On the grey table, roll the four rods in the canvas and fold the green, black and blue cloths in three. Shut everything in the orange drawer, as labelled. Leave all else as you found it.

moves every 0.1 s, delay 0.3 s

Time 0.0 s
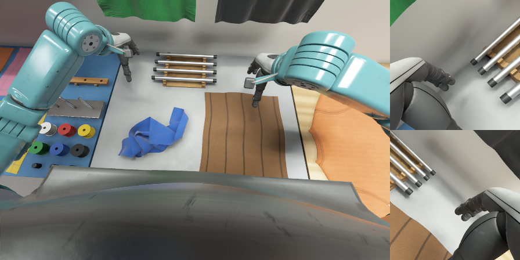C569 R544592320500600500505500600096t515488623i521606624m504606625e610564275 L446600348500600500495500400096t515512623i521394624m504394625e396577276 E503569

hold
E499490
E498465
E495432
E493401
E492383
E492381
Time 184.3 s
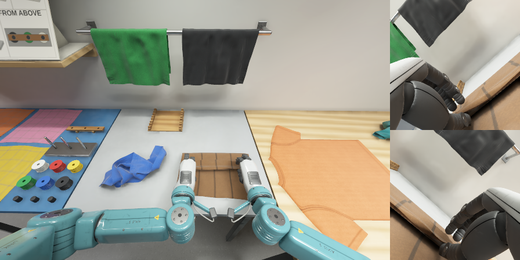C545 R542624324501576565501435576017t515531624i521563625m504563625e604599235 L496624325500577564499564423017t515469624i521437625m504437625e422599267 E500545

R500501491 L500500492
R500500491e503498498 L500501492
R500500492499500500500t500497500i500503500m500503500 L500500492t500503500i500497500m500497500
R500497494496500500500t500491500i500509500m500508500 L500498493497500500500t500508500i500491500m500492500
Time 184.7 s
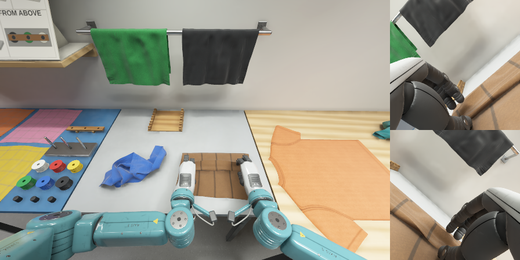C545 R542624322501576565501435576022t515528624i521565625m504565625e605599234 L496624322500577564499564423022t515472624i521435625m504435625e422600266 E500545

R500494495493500500500m500508500 L500495495493500500500t500508500m500492500e500497504
R500490498489500500500m500506500 L500491497489500500500t500506500m500494500
R500489500485501500500t500499500i500501500m500502500 L500488500485500500500t500501500i500499500m500499500
R500489502485500500500t500494500i500505500m500506500 L501488502485500500500t500505500i500495500m500495500
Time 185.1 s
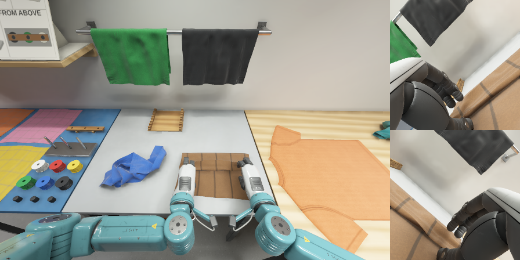C545 R542623318501579561501439579032t515523624i521571625m504570625e606598233 L495623319500579562499562421032t515476624i521430625m504430625e421601265 E500545

R500491504486500500500t500489500i500511500m500511500 L501490503486500500500t500511500i500490500m500490500
R500495506488500500500t500487500i500513500m500512500 L500495506488500500500t500513500i500487500m500487500
R500498509491500500500 L500498509491500500500t500510500
R500500510492500500500 L500500511492500500500
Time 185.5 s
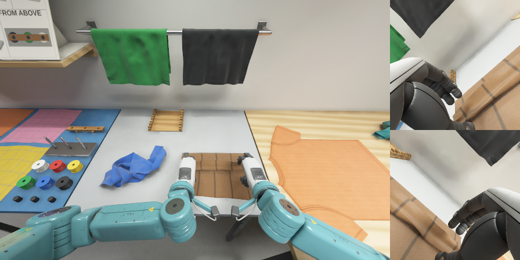C545 R542619318501590544501456590044t515518624i521576625m504577625e607597239 L496619318500589545499545411043t515482624i521424625m504424625e422599268 E500545

R500500510492500500500 L500500511492500500500
R500500510491500500500 L500500510492500500500e503493510
R500500511491500500500 L500499510492500500500
R500499511492500500500 L500499511492500500500
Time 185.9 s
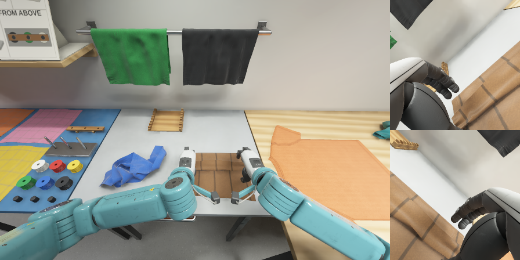C545 R542619321501595531501469595065t515507624i521587625m504587625e605596246 L496619322500595531499531405065t515493624i521413625m504413625e424597271 E500545

R500500510492500500500 L500500510492500500500
R500500510492500500500 L500500510492500500500
R500500511492500500500 L500500510491500500500
R500500511492500500500e495493516 L500500511491500500500
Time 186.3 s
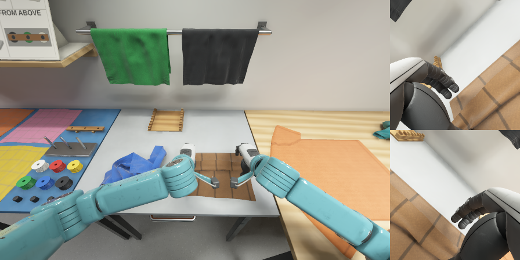C545 R542619325501598519501481598066t515506624i521587625m504587625e602595253 L496619326500598519499519402066t515494624i521413625m504413625e426594275 E500545

R500500510492500500500 L500500510492500500500
L500500506
L500500502499500500500
R500499500
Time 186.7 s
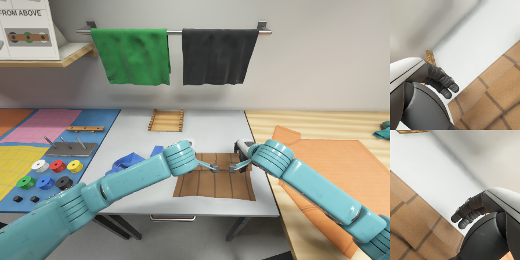C545 R542619329501600506501494600066t515506624i521587625m504587625e599593260 L496619330500600506499506400066t515494624i521413625m504413625e428592278 E500545

hold
Rt500504500i500497500m500497500 Lt500496500i500503500m500503500
R501500499t500510500i500491500m500492500 L499500499t500491500i500508500m500508500
R501500497499500501500t500513500i500488500m500488500 L499500497t500487500i500512500m500512500
R501501496t500512500i500488500m500488500 L500500496t500488500i500512500m500512500
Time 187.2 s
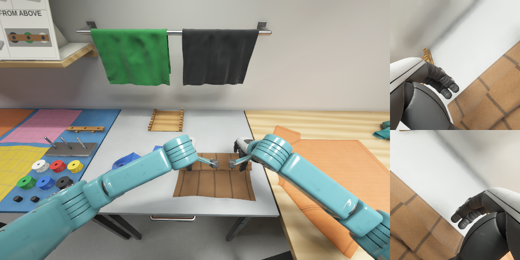C545 R542619330501600504501496600066t515506624i521587625m504587625e599592262 L496619331500600504499504400066t515494624i521413625m504413625e429591279 E500545

R501501496t500510500i500488500m500488500 L500501496499500500500t500490500i500512500m500512500
R502500497t500509500i500495500m500495500 L499501497t500491500i500505500m500505500
R502500497t500502500i500495500m500495500 L499500497t500498500i500505500m500505500
R502501496499500500500t500502500i500497500 L500500496t500497500i500503500m500503500
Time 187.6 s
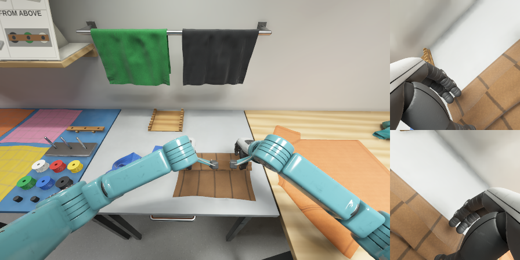C545 R543619329500600503501497600042t515518624i521576625m504576625e599592261 L496619330500600504499504400043t515482624i521424625m504424625e429592279 E500545

R501501496i500498500m500498500 L500501496m500502500
R501500497t501506499i500496499m500498499 L500501497t501494499i500505499m500502499
R501500497t501500500i500499500m500499500 L499500497499500500500t500499500i500501500m500501500
R502500496t500503499i500497499m500498499 L499500496t500499500
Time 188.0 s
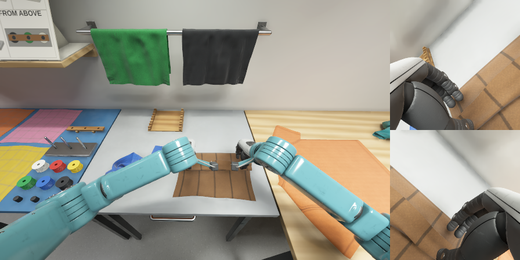C545 R543619328500600502501498600028t515524624i521568625m504568626e600592260 L495619328500600503499503400029t515476624i521432626m504432625e428592278 E500545

R502500496499500500500t500499500i500501500m500500501 L500500496t500501500
R501500497m500501500 L500501496i500499500
R501501497t500499501i500502501m500501500 L500501497
R501504497 L499503498
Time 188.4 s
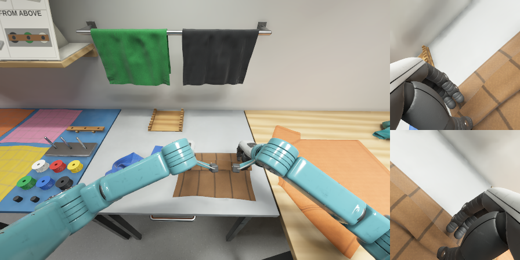C545 R544619326500600502501498600024t516527624i521566625m504566625e601592259 L495619327500600502499502400024t515473624i521434625m504433625e428592278 E500545

R501506498 L500506499
R500508499 L500507499
R500508500 L500507499
R499506501 L500507501
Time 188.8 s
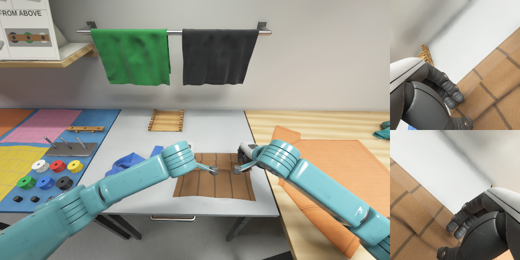C545 R544620325500600501501499600025t515527624i521567626m504567625e602592258 L495620325500600502499502400025t515473624i521433625m504433625e428593277 E500545

R500505503 L500506504
R500503507 L500503507
R500501510 L500501510499500500500
R500501512 L500501512m500499500
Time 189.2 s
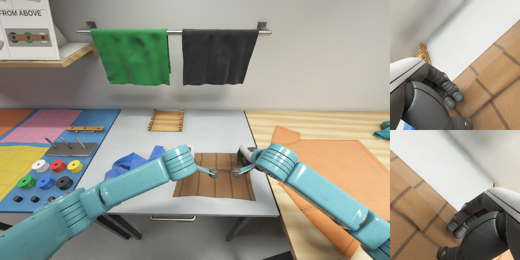C545 R544623325500600501501499600025t515527625i521567626m504567625e602593257 L495623325500600502499502400025t515473624i521433625m504433625e427594276 E500545

R500501512 L500501512
R500501512 L500501511i500499500e500495506
R500500512 L500500511m500499500
R500500512i501501500 L500500512
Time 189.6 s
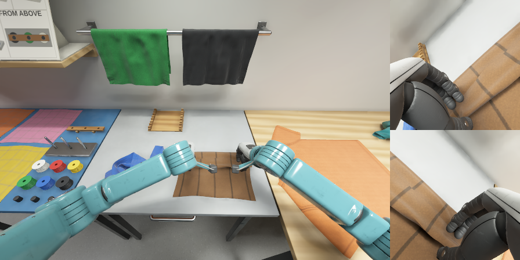C545 R544624328500600501501499600025t515527625i521566625m504567625e600593259 L495624329500600501499501400024t515473624i521434625m504434625e428593277 E500545

R500500511 L500500512
R500500511 L500501512
R500501512i500502500 L500501512i500498501
R500502512i500502500 L501501511m500500501
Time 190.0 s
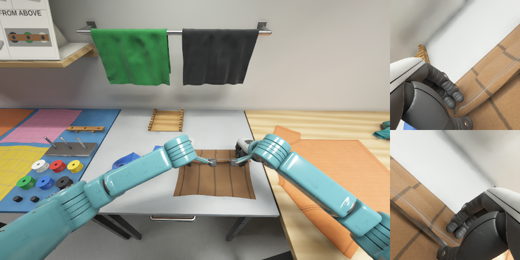C545 R544624333500600501501499600024t515527625i521566625m504567625e599593262 L495624334500600501499501400025t515473624i521434625m504433625e429591279 E500545

R501501511 L500501511
R501501511m500500501 L500501511
R500500512 L500501512
R500501512 L500501512
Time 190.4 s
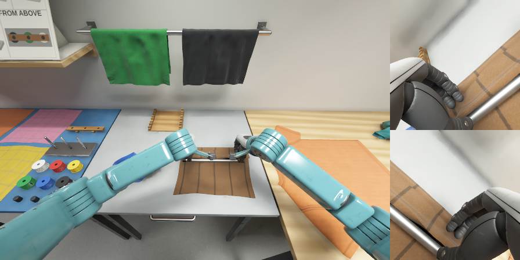C545 R544624338500600501501499600025t515527625i521567625m504567625e597592264 L495623339500600501499501400025t515473624i521433625m504433625e430590281 E500545

R500501512 L500502512
R500501511i499501501m500501500 L500502511
R500502511 L500502511
R500502511 L500502511
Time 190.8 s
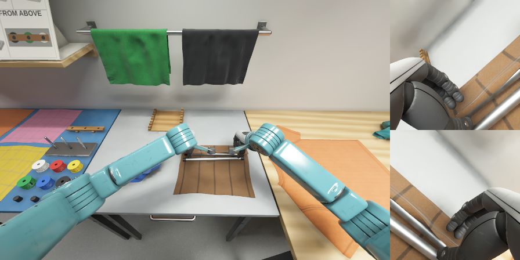C545 R545623343500600501501499600025t515527625i521567625m504566625e595591267 L495623344500600501499501400025t515473624i521433626m504434626e432588283 E500545

R500501512i500499500 L500501512m500498500
R500501512 L500501512m500499500
R500502512 L500502512
R500502511 L500502511
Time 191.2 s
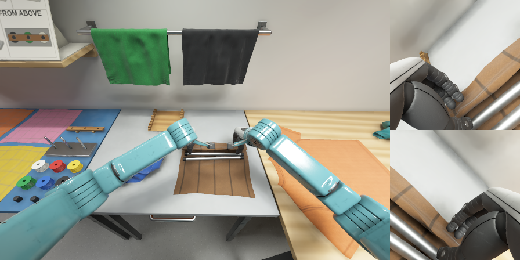C545 R545624348500600501501499600025t515527625i521567626m504567625e593591270 L495624349500600501499501400025t515473624i521434626m504434626e434587284 E500545

R500502511 L500502511m500499500
R500501511 L500501511i500501499
R500500512e497494507 L500500512
R501500511 L500500511i500501500
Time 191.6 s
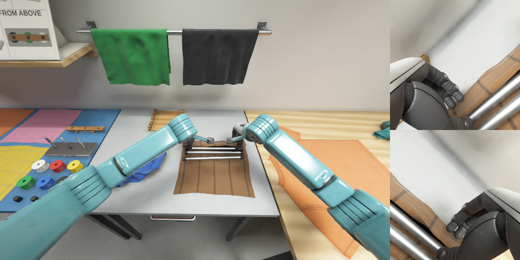C545 R545624353500600501501499600025t515527625i521567626m504567625e591589273 L495623354500600501499501400025t515473624i521432626m504433625e436585286 E500545

R501501511 L500500511m500501500
R500501512 L500500512
R500501512t499501500 L500500512
R500501512 L501501512t499500501
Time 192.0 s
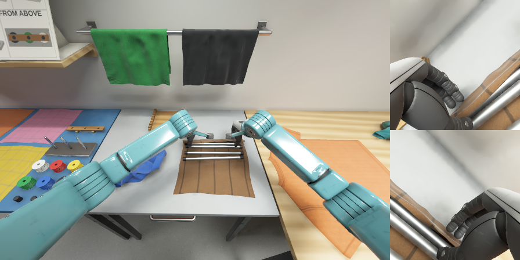C545 R545624358500600501501499600025t515527625i521567626m504567625e589587276 L495624359500600501499501400025t515473624i521433625m504432625e438583287 E500545

R501501511 L500501511
R501501512 L500500511
R500501512t500501499 L500501512
R500501512 L500501512
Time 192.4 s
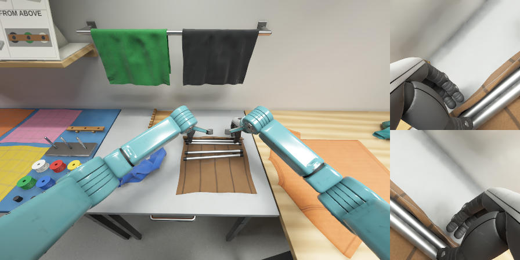C545 R545624363500600501501499600026t515526625i521567626m504567625e586586278 L496624364500600501499501400025t515474624i521433626m504433625e441581289 E500545

R500500511 L500500511
R500497508 L500497508t500499499
R500493505 L500494505t500498499
R500490503 L500490503
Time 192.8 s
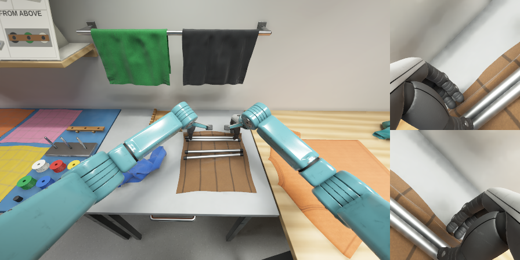C545 R545624368500600501501499600025t515527624i521567626m504567625e583584281 L496624369500600501499501400026t515474625i521433626m504433625e444578291 E500545

R500490502t500500501 L500489502t501500500e497494504
R500494501 L500493501t500501500
hold
hold
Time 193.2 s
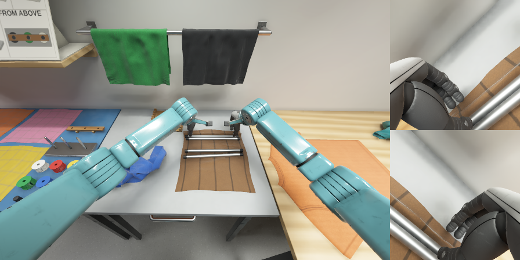C545 R545621370500600501501499600025t515527624i521567626m504567625e582582283 L496621371500600501499501400024t515472624i521433626m504433625e446576292 E500545

hold
R500500501498500500500t500506500i500494500m500495500 L500501501499500500500t500495500i500506500m500505500
R499501502497500500500 L501502503497500500500
R499501503496500500500t500506500i500493500m500495500 L501501504496500500500t500495500i500506500m500505500
R499501503496500500500t500506500i500493500m500495500 L501501503496500500500t500496500i500506500m500505500
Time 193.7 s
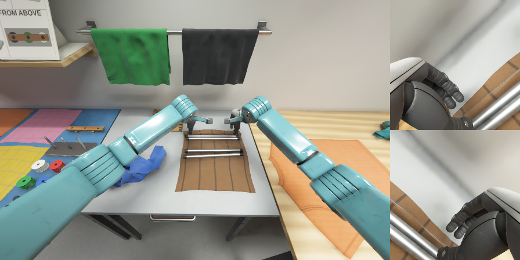C545 R545620371500600501501499600025t515527625i521567626m504567625e582582283 L496619371500600501499501400025t515473624i521433626m504433625e445574292 E500545

R498501504496500500500t500505500m500495500 L501502503496500500500t500496500i500505500m500505500
R499501504496500500500t500504500m500495500 L501502503496500500500t500496500m500505500e508489504
R499501503496500500500t500504499i500496499m500498500 L501502503496500500500t500496500m500503500e507487504
R499501503496500500500t500501500i500499500m500498500 L500501504497500500500t500497499i500503499e508487504
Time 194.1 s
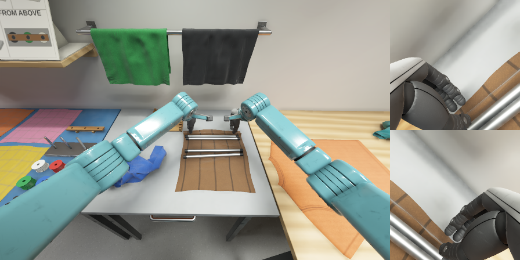C545 R545620371500600496501504600011t515534625i521559626m504561625e580580286 L496620372500600496499496400013t515468624i521440626m504439625e448572293 E500545

R499502503496500500500 L501501504497501500500t500499500i500500499
R499502503496500500500i500501500 L501502503496500500500t500499500
R500503502497500500500 L500503502497500500500
R500505501497500500500 L500505501497500500500i500499501
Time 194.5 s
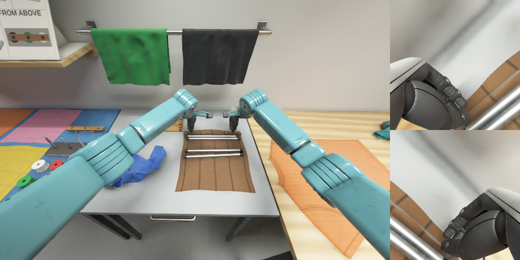C545 R544621373500599490501510599002t515539624i521554626m504557626e576577289 L496621373500600490499490400004t515463624i521444626m504444625e452567295 E500545

R499507501497500500500 L500507501497500500500
R500507501497500500500 L500507501498500500500
R500507500497500500500 L500506502498500500500
R500507500498500500500 L500505500498500500500e530478495
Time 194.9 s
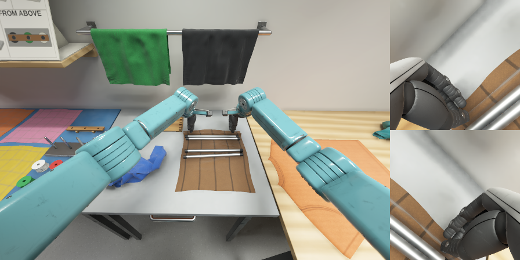C545 R544622374499599484501516599003t515538625i521555626m504556625e573575291 L496622374500599485499485401004t515462624i521444625m504444625e457563295 E500545

R500507501498500500500 L500504497e520487496
R500507501497500500500 Le507496498
hold
hold
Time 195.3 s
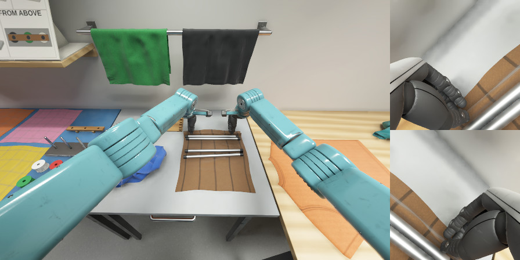C545 R544625374499598480501520598003t515538625i521555626m504556625e571573292 L496625374500598482498482402004t515462624i521444626m504444625e467556294 E500545

hold
R501501499502501499500t500499500i500502500m500501500 L501499502501500500500t500502500i500498500m500497500e479516505
R500501497503501499500 L500500499503500500500e458530507
R500500497504500500500t500496500i500505500m500504500 L498501496504500500500t500504500i500496500m500496500
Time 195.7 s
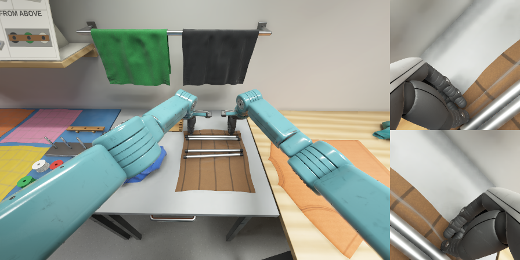C545 R544627374499597477501523597003t515538625i521555626m504556625e569572293 L496626374500598482499482402004t515462624i521444626m504444625e469555294 E500545

R500500496504500500500t500498500i500503500m500501500 L499500494503500500500t500502500i500498500m500498500
R501500496504500500500t500494500i500506500m500505500 L501500495503500500500t500505500i500496500m500496500
R500500497503500500500t500498500i500502500m500501500 L501501497503500500500t500502500i500498500m500498500e486504501
R500500497502500500500t500494500i500506500m500506500 L500501497502500500500t500506500i500495500m500495500
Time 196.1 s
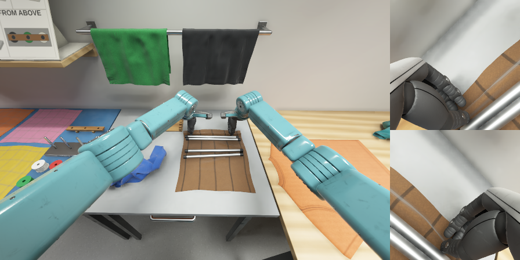C545 R544627373500598481501519598005t515537625i521557625m504557625e572575291 L496625374500599486499486401008t515464624i521442626m504441625e457563295 E500545

R499500497502500500500t500499500i500502500m500502500 L499500497502500499500t500502500i500498500m500498500
R500500497502500500500t500494500i500505500m500506500 L500500496t500506500i500495500m500495500
R500500497502500500500t500498500i500501500m500501500 L499500497501500500500t500502500i500498500m500498500
R500501497t500494500i500505500m500506500 L500500497t500506500i500495500m500495500
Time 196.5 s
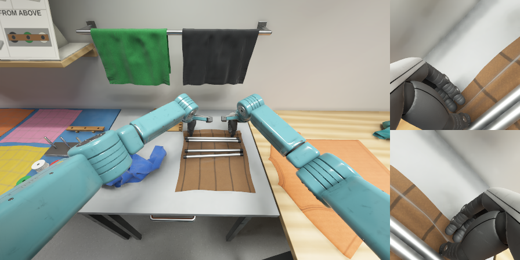C545 R544627372500599486502514599014t515533625i521562625m504561625e575578288 L496625372499599490499490401015t515468624i521438626m504438625e451566296 E500545

R500501497501500500500t500498500i500501500m500501500 L500501497502500500500t500502500i500498500m500499500
R500500497501500500500t500494500i500506500m500506500 L500500497t500506500i500495500m500495500
R500500497501500500500t500498500i500502500m500502500 L500500497501500500500t500502500i500498500m500498500
R500500497t500494500i500508500m500507500 L500500498t500506500i500494500m500494500
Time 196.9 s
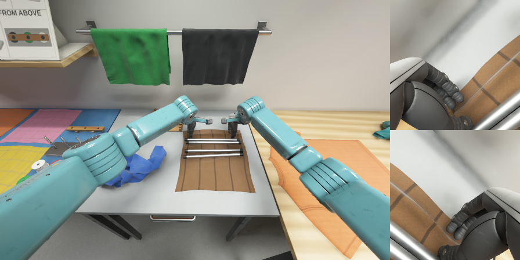C545 R544627371500599489502511599022t515528625i521566625m504565625e576580287 L496625371500600492499492400024t515472624i521434626m504433625e447568295 E500545

R500500497501500500500t501498500i500502500m500501500 L500501498501500500500t500502501i500498500m500498500
R500501497t501493500i500506500m500506500 L500500497t500506501i500494500m500494500
R500501498501500500500t500498500i500501500m500501500 L500500497t500502500i500499500m500499500
R500500498t500493500i500506500m500507500 L500500498t500506500i500495500m500495500
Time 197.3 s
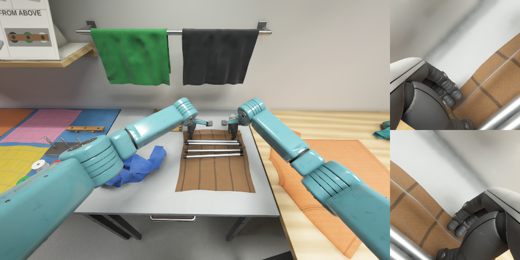C545 R544627369500600490502510600031t515524625i521570625m504570625e578581285 L496625370500600494499494400033t515477624i521429626m504429625e445569295 E500545

R500500497t500498500i500502500m500503500 L500500498501500500500t500501500i500500499m501500500
R500501497t500493500i500508500m500508500 L500500497t500506500i500495500m500494500
R500501497501500500500t500498500i500503500m500504500 L500500497t501501500i500499500m500499500
R500501497t500494500i501508500m501509500 L500501497t501508500i500493500m500494500
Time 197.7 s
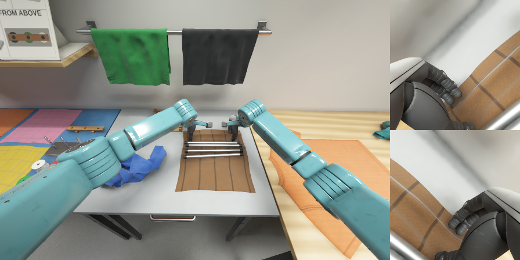C545 R544627368500600492502508600040t515520625i521575625m504575625e579582284 L496626369500600494499494400042t515481624i521425626m504425625e444570295 E500545

R500501498t500498500i501504500m501505500 L500501498t500502500i500499500m500499500
R500501498t500494500i500508500m501509500 L500500498501500500500t500508500i500494500m500494500
R500501497t500497500i500504500m500504500 L500500497t500502500i500499500m500499500
R501501497500500500500t500493500i500507500m500508500 L500501497t500507500i500493500m500493500
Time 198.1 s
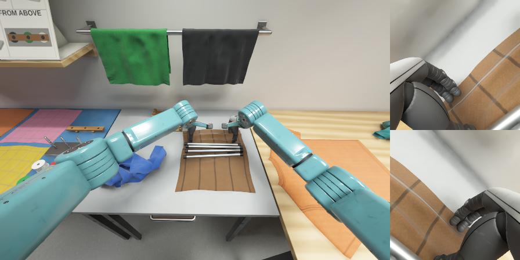C545 R544627367500600493502507600051t515515625i521581625m504581625e580583283 L496626367500600496499496400049t515485625i521421626m504421625e442571294 E500545

R501501498t500496500i500504500m499504500 L500500498t500502500i500498500m500498500
R500501498t500494500i500507500m499507500 L500500498t500507500i500494500m500493500
R500501497500500500500 L500500498t500503500i500498500m500498500
R500501497t500493499i500506499m500506500 L500500497t500506500i500494500m500494500
